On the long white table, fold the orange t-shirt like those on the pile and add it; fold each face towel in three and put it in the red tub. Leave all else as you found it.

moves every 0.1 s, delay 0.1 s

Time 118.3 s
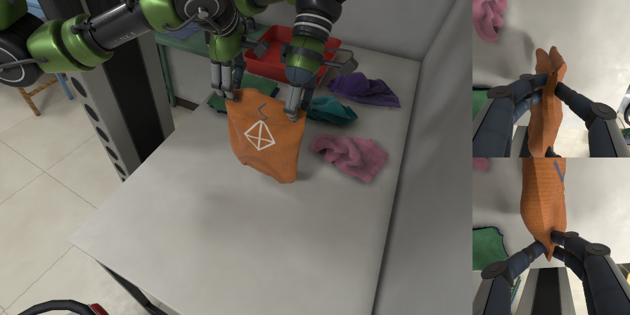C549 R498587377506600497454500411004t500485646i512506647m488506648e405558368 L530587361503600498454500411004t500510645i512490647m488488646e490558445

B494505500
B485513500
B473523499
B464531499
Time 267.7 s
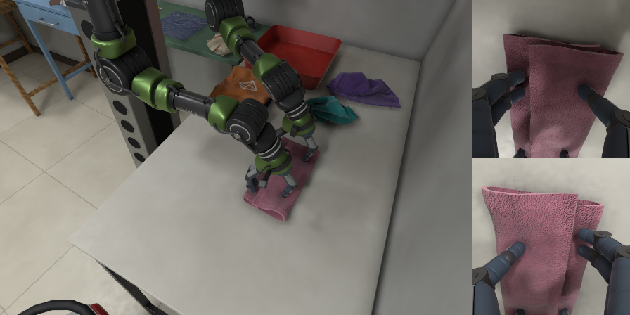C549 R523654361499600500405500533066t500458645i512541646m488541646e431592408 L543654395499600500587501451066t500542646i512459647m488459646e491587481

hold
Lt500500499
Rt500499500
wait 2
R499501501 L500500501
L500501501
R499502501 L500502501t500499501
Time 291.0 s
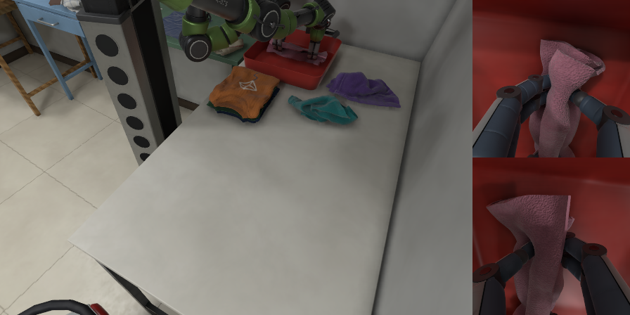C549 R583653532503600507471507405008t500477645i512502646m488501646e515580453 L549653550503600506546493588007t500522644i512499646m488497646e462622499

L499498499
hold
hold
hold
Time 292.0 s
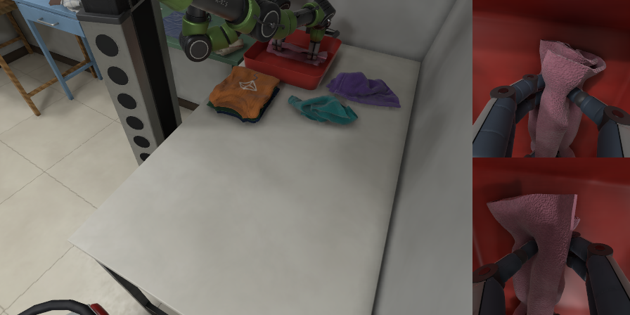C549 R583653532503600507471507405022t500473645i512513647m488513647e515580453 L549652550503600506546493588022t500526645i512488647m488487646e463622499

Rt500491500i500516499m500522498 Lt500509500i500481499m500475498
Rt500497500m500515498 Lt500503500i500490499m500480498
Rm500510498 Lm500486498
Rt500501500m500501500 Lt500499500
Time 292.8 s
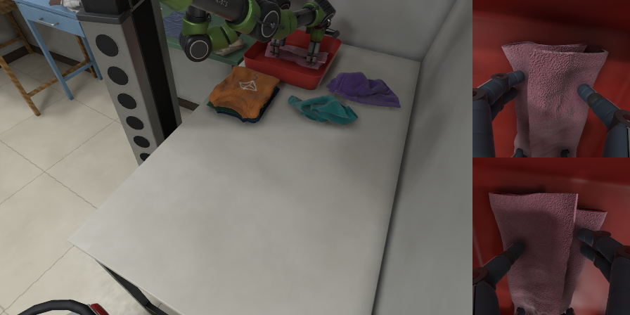C549 R583653532503600507471507404067t500458646i512540647m488544646e515580453 L549653550503600506546493588070t500542646i512460646m488450645e462622499

Rt500506499 L499500499i500508499m500511500
R498500499t500504500i500495500m500496500 Lt500495500i500506500m500508500
Rt500502500m500497500 Li500504500m500505500
L499500499i500503500
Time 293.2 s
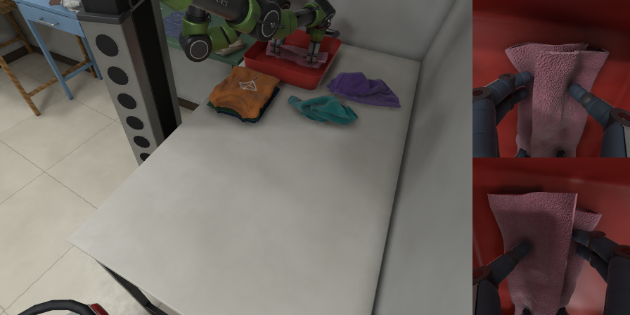C549 R583653532503600507471507404053t500466645i512533646m488539646e515580453 L549653550503600506546493588047t500531644i512469646m488464646e462622499

Rm500498500 Lm500502500
Li500502500
R499500500
L499500500
hold
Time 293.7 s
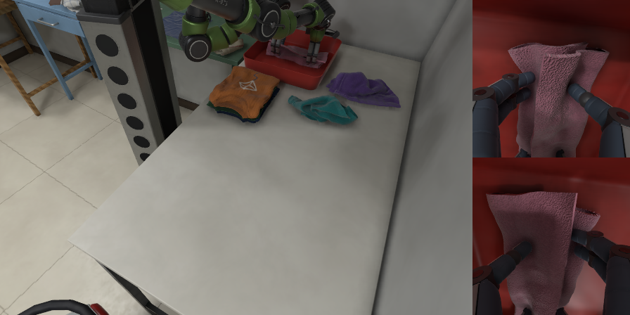C549 R583653532503600507471507405050t500467645i512532646m488537646e515580453 L549653550503600506546493588044t500530645i512472646m488467646e462622499

R498500499
L499500499
hold
R499500499
hold
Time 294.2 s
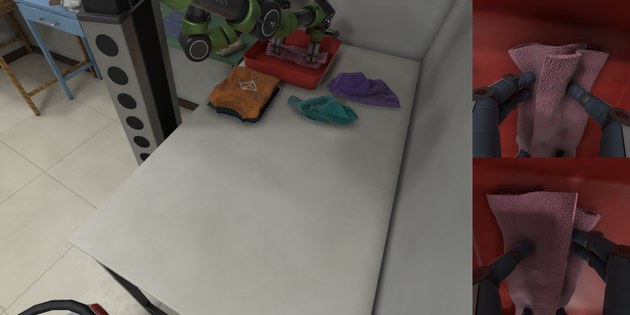C549 R583653533504600507471507404050t500467645i512531646m488536646e515580453 L549653550503600506546493588044t500530645i512472646m488467646e462622498

R499500499 L499500500
hold
Li500499500
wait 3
Rt500499500 Lt500501500
Rt500497501i500503501m500502501 Lt500504501i500496501m500497500
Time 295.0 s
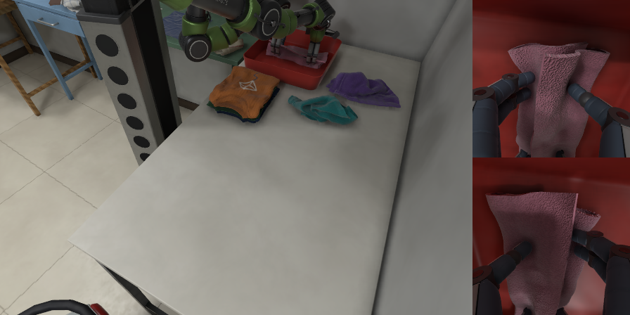C549 R583654532503600507471507404050t500467645i512531646m488536646e515579453 L549653550503600506546493588044t500530645i512472646m488467646e462622498

Rt500492501i500508501m500505501 Lt500510501i500489501m500493500
Rt500490500i500511500m500506500 Lt500513500i500486500m500490500
Rt500491500i500511500m500506500 Li500487500
Rt500493500i500510500m500505500 Lt500506500i500489500
Rt500495500i500508500m500504500 Li500492500
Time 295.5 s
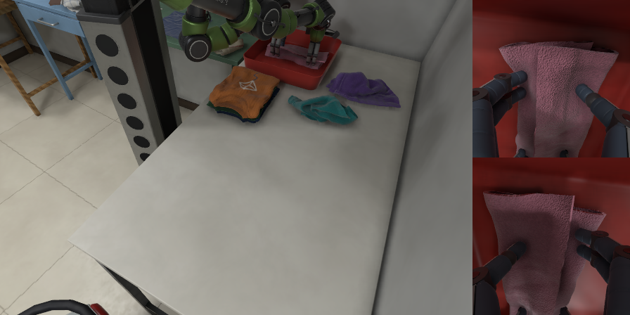C549 R583653533503600507471507404065t500458645i512539646m488541647e515579453 L549653551503600506546493588065t500542645i512461646m488459646e462622498

hold
Ri500505500m500503500 L499500499
Rm500502500
Rt500503500i500498500m500498500 Li500499500
Rt500507500i500494500m500494500
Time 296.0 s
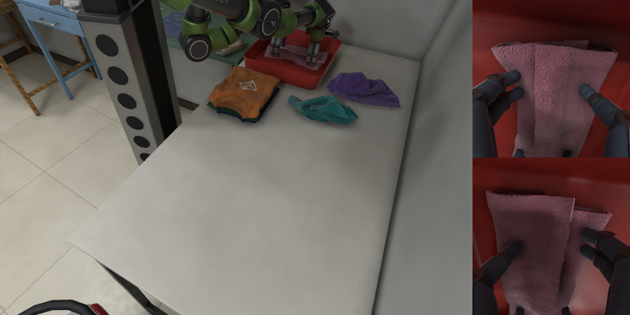C549 R583653533503600507471507404074t500454645i512545646m488544647e515579453 L549653550503600506546493588071t500544646i512454646m488457646e462622498

Rt500511500i500491500m500491500
L499500499i500500501
Ri500494500m500494500 Li500501501
Rt500504500i500495500m500495500
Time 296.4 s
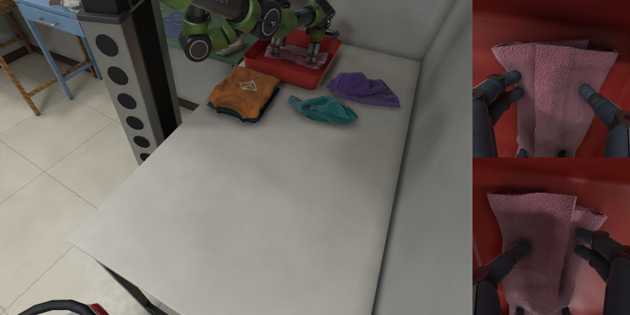C549 R583653532503600507471507404057t500463645i512538646m488537647e515579453 L549653550503600506546493588071t500544646i512455647m488457646e462622498

Ri500496500 Li500501500
Li500501500
Ri500497500m500498500 L500501500i500502500
L500500500m500499501
hold
Li500502500
Lm500499500
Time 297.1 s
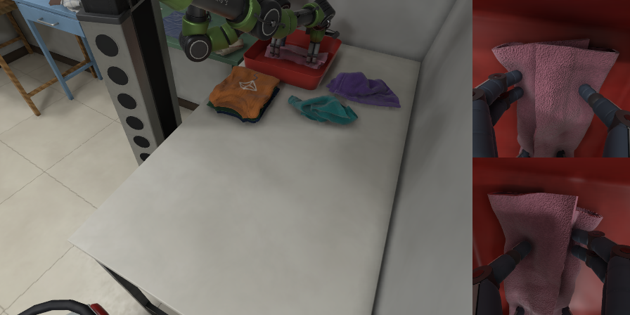C549 R583654532503600507471507404050t500466645i512533646m488533647e515579453 L549654550503600506546493589070t500544646i512457647m488457647e463622499

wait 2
L499499499
R499496499e501494501 L499496499e499496500
R499489499e501488501 L499489499e499489500
R499480499e500480500 L499480499e500481500
R498470499e499477499 L499471500m500501500e501476500
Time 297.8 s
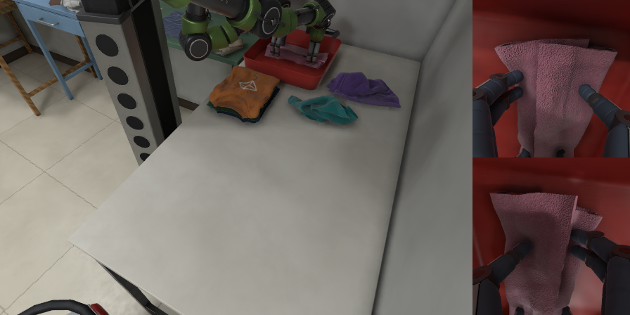C549 R583652532503600507471507404050t500466645i512533646m488533647e515578453 L549652550503600506546493588070t500544646i512457647m488456647e462621499

R498465499t500496500i500505500m500505500e499475499 L499466499i500499500e502473501
R498466499t500490500i500511500m500510500e499473500 L499467500e502472501
R498469499m500510500e501471501 L499469499e501472500
R499470499i500507500e501470501 L499470500e501472500
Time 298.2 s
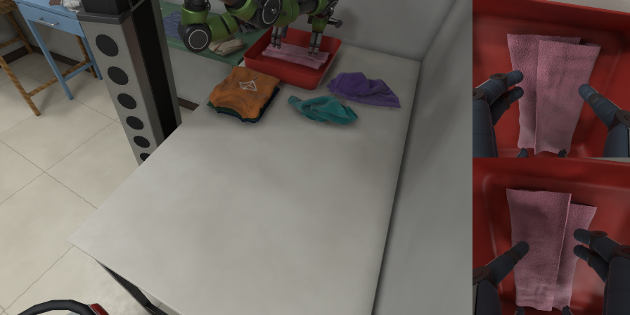C549 R583642532503600507471507405061t500461646i512538646m488538647e515571453 L549642550503600506546493588070t500544646i512457647m488457647e463613499

R499471499e501470501 L499471499e501472500
R499471499e501470501 L499471499e501472500
R498471499e501470501 L499472499e501472500
R498471499e501470501 L499472499e500472500
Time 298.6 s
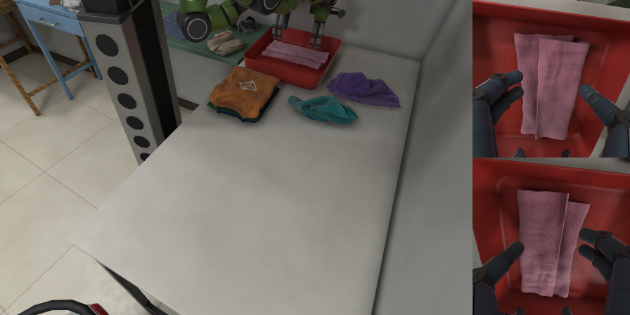C549 R583632533503600507471507404069t500456645i512543646m488543647e515562453 L549632550503600506546493588070t500544646i512457647m488457647e463603499

R498472499e501470501 L499472500e500472500
R498475499e502468502 L499475500e500472500
R499481499e503470502 L499481500e499475499
R499489499
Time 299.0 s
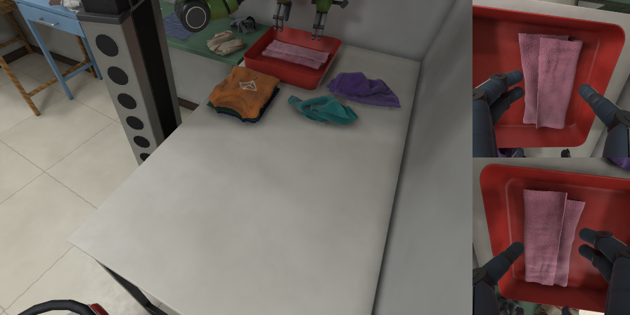C549 R583624532503600507471507404069t500456645i512543646m488543647e515553453 L549624551503600506546493588070t500544646i512457647m488457647e463594499

hold
hold
hold
R499497495t500502500i500498500m500498500 L498498497
R499496491t500505500i500495500m500495500 L498497495
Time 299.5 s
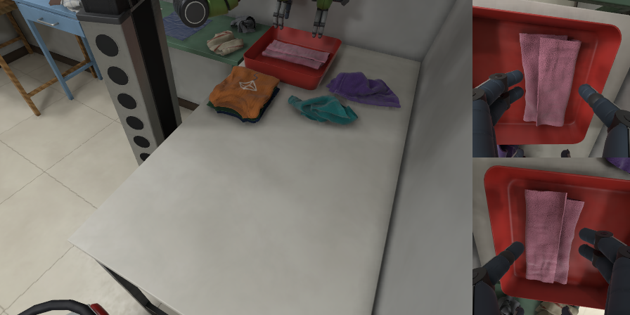C549 R583622533503600507471507404069t500456645i512543646m488543647e515548453 L549622551503600506546493588070t500544646i512457647m488457647e462590498

R499496487500501500500 L497497493
R498495484t500505500i500495500m500495500 L497496493
R498494481499502500500t500505500i500495500m500495500 L497496492
R499493478499502500500i500497500m500497500 L498496491
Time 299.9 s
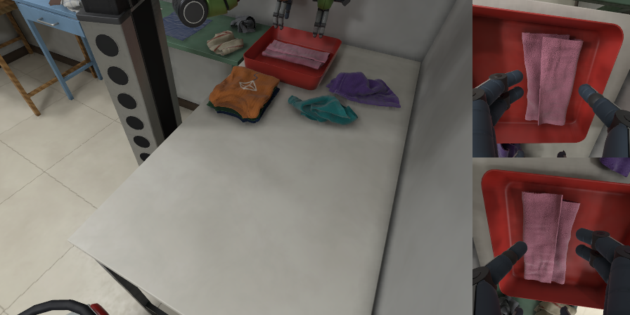C549 R583622529503600507471507405060t500461645i512538646m488538647e514553450 L549622549503600506546493588070t500544646i512457647m488457647e461590498

R499493476499502501500i500497500m500497500 L498496489499501500500
R499493473500503501500t500504500i500497500m500497500 L498495488
R499493471499503501500t500501500i500499500m500499500 L498495486
R499492468499504500500t500499500 L498495484
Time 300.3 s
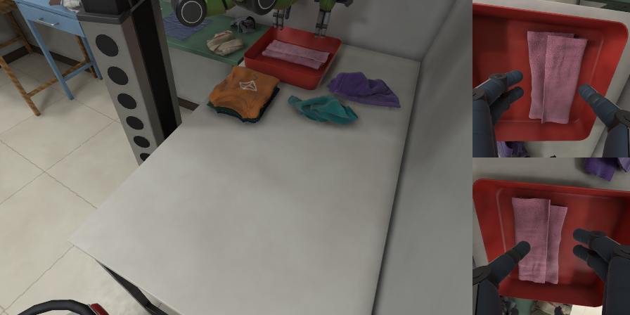C549 R583620522503600506468507405053t500465645i512535646m488535647e511560445 L548621546503600506547493588070t500544646i512457647m488457647e460590499

R499492465499504501500t500499500 L499495482499501501500
R498492462499505501500t500499500 L499494481
R499492458499506501500 L500494480
R499492456499506501500 L500494479
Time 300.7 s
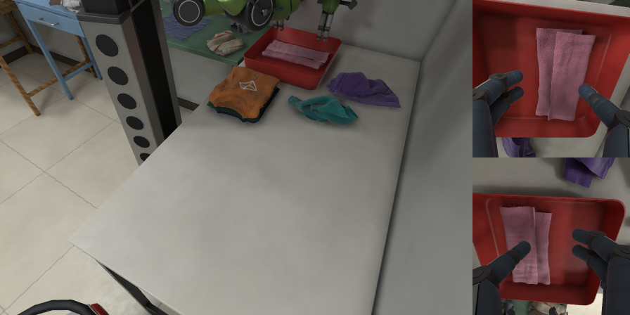C549 R583617512502600505464506407052t500465645i512534646m488534647e508567438 L548619541503600505547495588070t500544646i512457647m488457647e459590500

R499492455499507500500 L500494477499501500500
R498492454499507501500 L500494477
R498493453499508501500 L501494476499502500500
R498494452499508501500 L501494475499502501500
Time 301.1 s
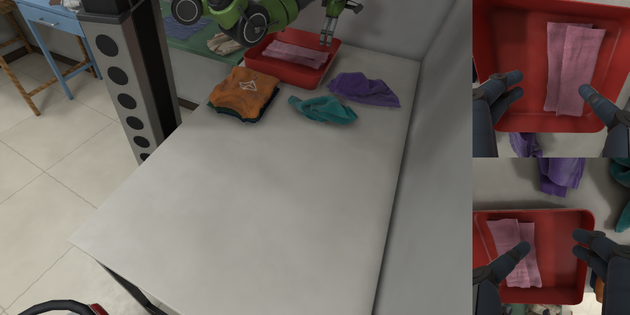C549 R583615497502600504457505410052t500465645i512534646m488534647e504573430 L549618534502600504548495588070t500544646i512457647m488457647e458590502

R498495450499508501500 L501494475
R498495449499509501500 L501494474499502501500
R499494447499510501500 L502495473
R500494446499511501500 L503494472499502500500
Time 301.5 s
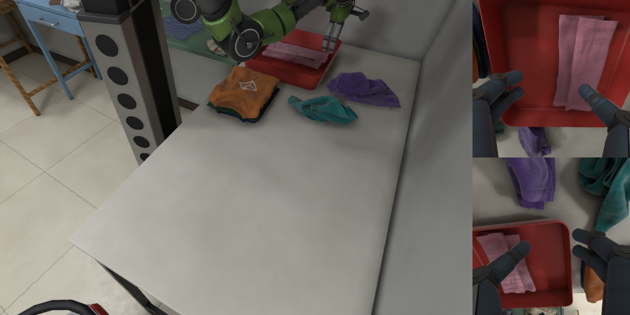C549 R583614481501600503449504414052t500465645i512534646m488534647e500578422 L549616526502600503550496587070t500544646i512457647m488457647e458590505

R501494444499512501500 L504494471499502500500
R501495443499513501500 L505494469498502501500
R501495441498514500500 L506495469498503501500
R499496441498514501500 L507495468
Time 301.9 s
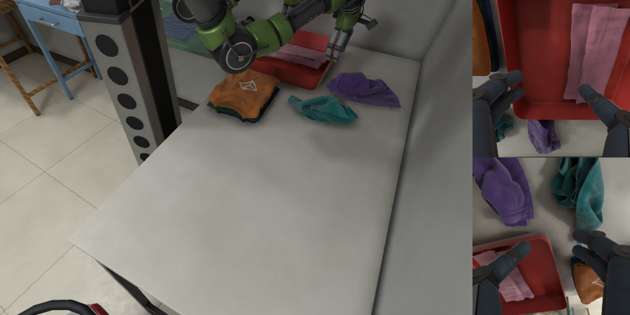C549 R584612464501600502438503421052t500465645i512534646m488534647e497582415 L551614517501600502552497586070t500544646i512457647m488457647e461590508

R498495441498515501500 L507495467499503500500
R497496442499515501500 L507495467499503500500
R495496443499515500500 L508495466499503500500
R493497445499515500500 L509496466499503501500
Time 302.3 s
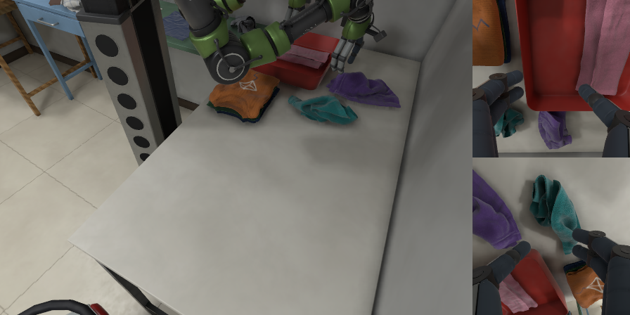C549 R584611445500600501426501433052t500465645i512534646m488534647e493585408 L554613506501600501554499584070t500544646i512457647m488457647e466591509

R490498447499515500500 L510497466499504501500
R488498449499515500500 L511498466
R486499451499515500500 L512499466499504500500
R484499452500515500500 L513499465500504500500
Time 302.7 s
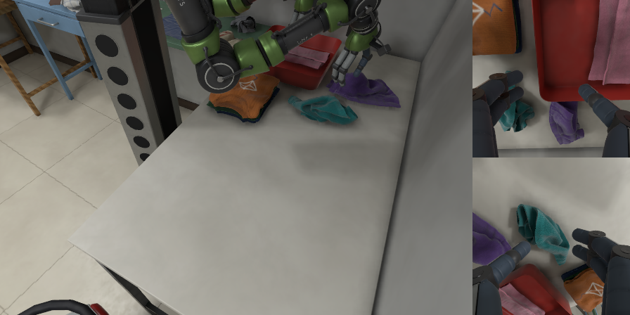C549 R581610427500600500416500446052t500465645i512534646m488534647e488587403 L557612495500600501558500582070t500544646i512457647m488457647e473592508

R483500453500515500500 L514500465500505500500
R482499454500514500500 L515499464500505500500
R482499455499514500500 L516500464499505500500
R481499456499514501500 L517500463499505500500
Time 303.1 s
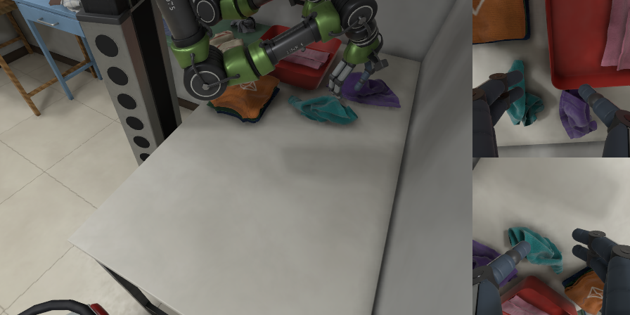C549 R577610411501600501408501461052t500465645i512534646m488534647e481589399 L562612484500600501562500579070t500544646i512457647m488457647e481592505

R482500457499514501500 L518500464499505500500
R482500459500514500500 L519500464500505499500
R483499461500514500500 L518500466500505499500
R483499464500513500500 L518501468500505499500
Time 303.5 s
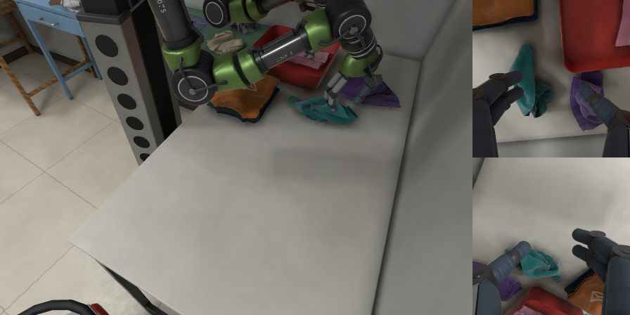C549 R571610397500600500403500476052t500465645i512534646m488534647e476590397 L568612472500600500566500575070t500544646i512457647m488457647e489591500

R484499467499512500500 L516501470499504500500
R485500470499511500500 L516501472499504500500
R486500473499510500500 L515501474499504500500
R488499476500509500500 L514501477500504500500
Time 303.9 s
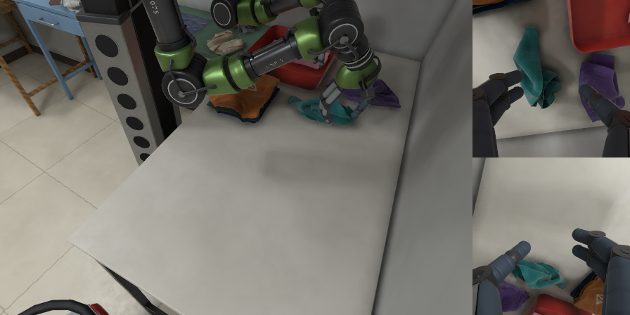C549 R566610386500600500400500490052t500465645i512534646m488534647e471591396 L574613462500600500569500572070t500544646i512457647m488457647e496590494

R488499479500508500500 L513501480500504500500
R489499481500507500500 L512501482
R490499484499506500500 L510501484499503499500
R492499486499505500500 L508501486
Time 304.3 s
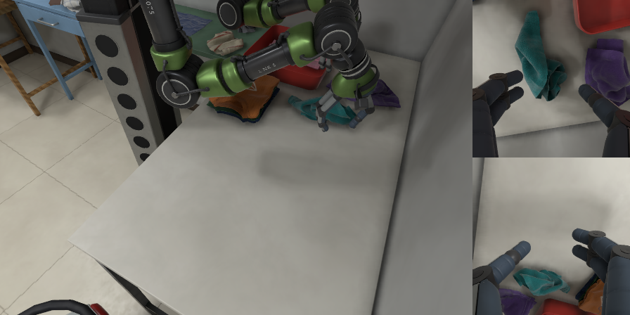C549 R562610378500600501400500500052t500465645i512534646m488534647e469591395 L579613455500600501573500569070t500544646i512457647m488457647e501588490

L505500491
R497500496500502500500 L502499496500501500500
R498500499
hold
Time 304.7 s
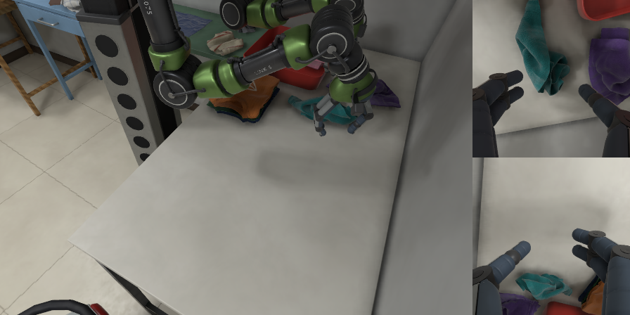C549 R561610374500600500400500504052t500465645i512534646m488534647e468592395 L581614451500600500574500567070t500544646i512457647m488457647e503587488

hold
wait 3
R500499502 L499500502
hold
hold
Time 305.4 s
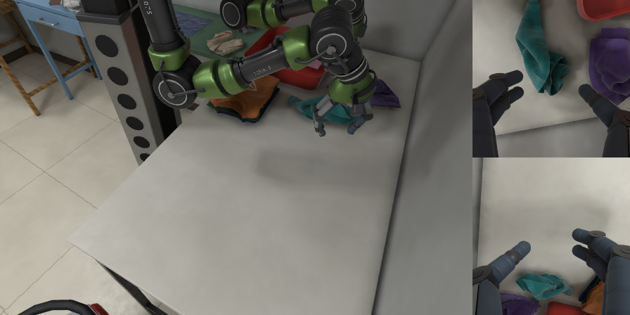C549 R561610374500600500400500505052t500465645i512534646m488534647e467592395 L581614451500600500574500567070t500544646i512457647m488457647e503587488

hold
hold
L490503506499497500500t500492500i500508500m500508500
L479507512498493501500t500488500i500512500m500512500
L466514520496489502500t500488500i500512500m500512500
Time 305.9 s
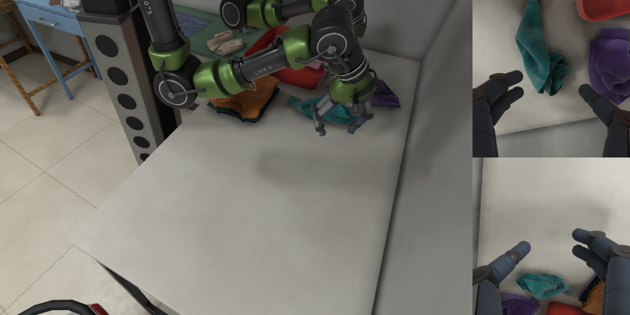C549 R561610375500600500400500505052t500465645i512534646m488534647e468592395 L581614451500600500574500567068t500543646i512458647m488458647e503588488

L459520524494486503500t500496500i500503500m500503500
L458527526493485505500t500495499i500504499m500504499
L461532526492484506500t500496500i500504500m500504500
R499500501 L466538525491485507500t500496499i500503499m500504499
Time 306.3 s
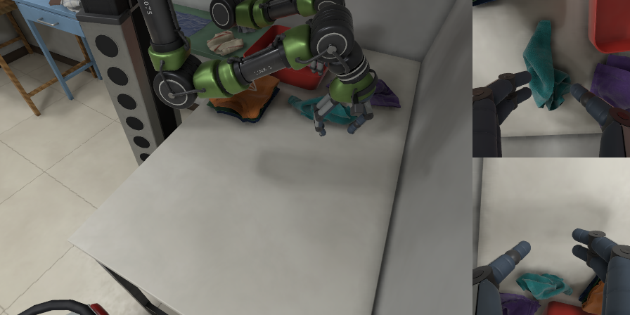C549 R561610375500600500400500505052t500465645i512534646m488534647e468592395 L569620458498600494564506577049t500533646i512467647m488467647e493591496

L471542524490486508500t500492498i500506499m500507499
L478541521490489508500t500499500i500501500m500501500
L484536517491491507500t500495499i500504499m500504499
L490524511t500502501i500500501m500499501
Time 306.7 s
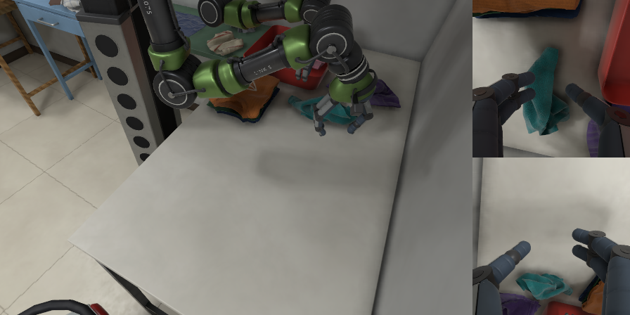C549 R561610375500600500400500505052t500465645i512534646m488534647e468592395 L559633465491598483550519585036t500526644i512472646m488473646e483592504

L495513505497497502500
Lm500499501
hold
hold
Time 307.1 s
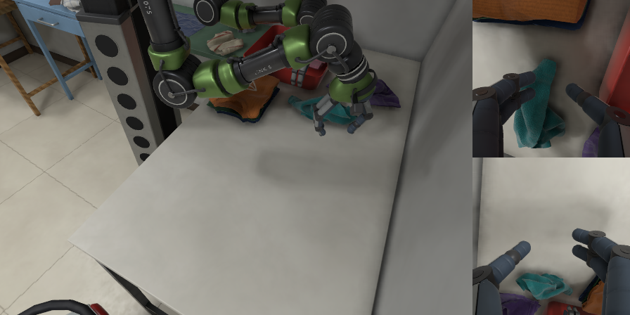C549 R561610375500600500400500505052t500465645i512534646m488534647e468592395 L557639468488597477545526586038t500527645i512472647m488472647e480592506

hold
L499502500499501500500t500499500i500501500m500502500
L498506499t500495499i500504499m500505499
L497511497498502500500t500499500i500501500m500502500
L497515496498502501500t500494499i500505499m500505499
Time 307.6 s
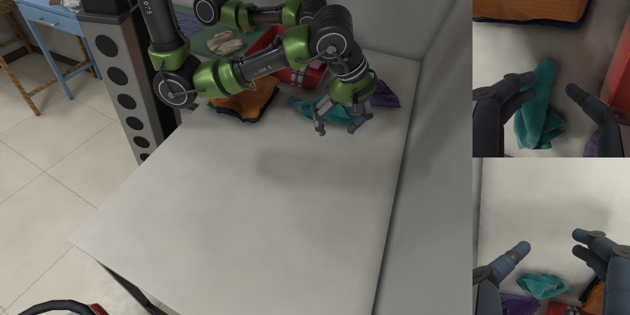C549 R561610375500600500400500505052t500465645i512534646m488534647e468592395 L557640468488596476545526585034t500526645i512474646m488475647e480592506

L497517495498502501500t500500501i500502500m500501500
L497518495498502501500t500497500i500503500m500503500
L497519495498502500500t500501501i500500501m500499501
L497519495498502500500m500499500
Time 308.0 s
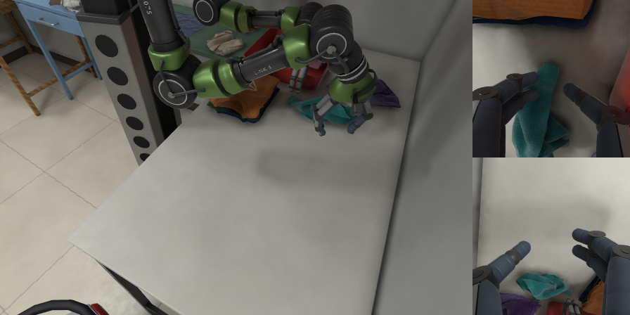C549 R561610375500600500400500505052t500465645i512534646m488534647e468592395 L556646466486596475547529584030t500523645i512477646m488478646e479592506

L496519495498502500500
L497518496t500501500
L497516497
L498512498499501500500
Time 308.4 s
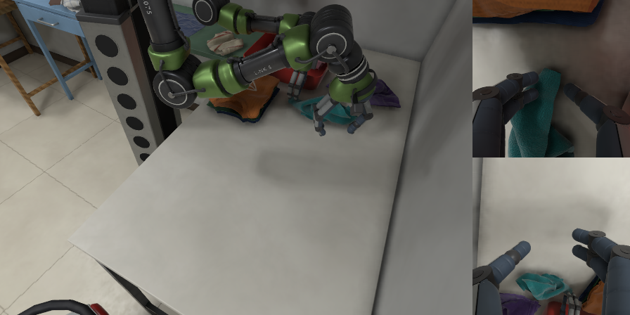C549 R561610375500600500400500505052t500465645i512534646m488534647e468592395 L555652464486595473548530582031t500524646i512476647m488476646e479592506

L498507499
hold
L499501500
hold
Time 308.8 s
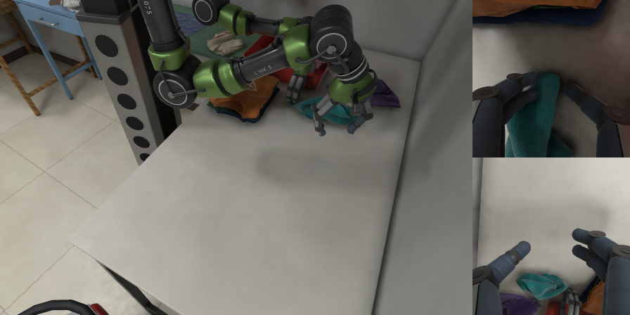C549 R561610375500600500400500505052t500465645i512534646m488534647e468592395 L555655464485595473549531581031t500524645i512476647m488476646e479592506

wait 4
L500500499
hold
hold
L499500500
hold
hold
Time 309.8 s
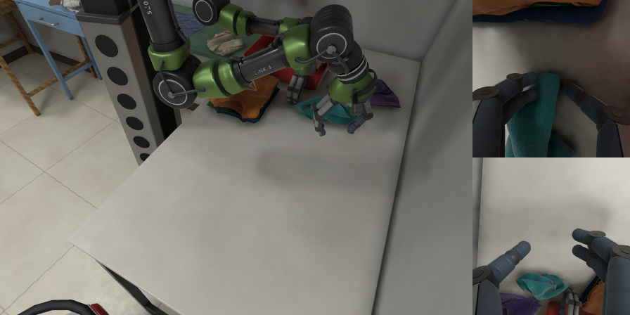C549 R561610375500600500400500505052t500465645i512534646m488534647e468592395 L555655463485595473549531582031t500524645i512476647m488476646e479592506

L498501499t500496500i500506499m500504500
L497501498
L497502497t500496500m500504500
L497501497t500496500i500505500m500504500
L497502497500499499500t500496500m500504500
